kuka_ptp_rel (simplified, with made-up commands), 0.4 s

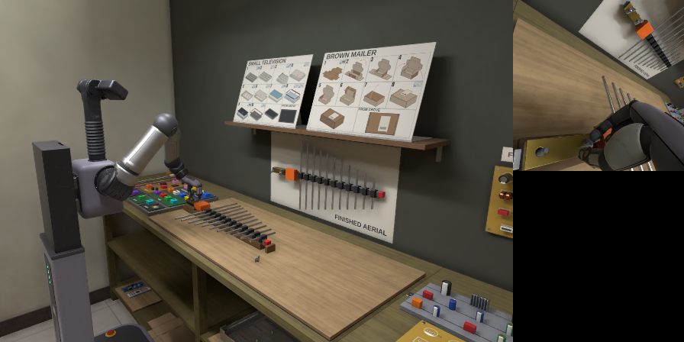R joints 143 12 42 120 -82 -68 133, 442 -60 84, 0 0 -100, 69 -72 0, 6, tips 13 26 105, 13 52 105, 5 37 62, -8 34 56. Torso joints 681. Base. Camera -315 -1461 572, 61 76 -22, 78 -62 0

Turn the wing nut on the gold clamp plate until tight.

PTP_REL {A1 4.14, A2 18.19, A3 -5.68, A4 7.60, A5 -15.61, A6 23.59, A7 -41.77}
GRIP(5.3)
SET_thumb({thumb_x -1.4, thumb_y -0.6, thumb_z 0.1})
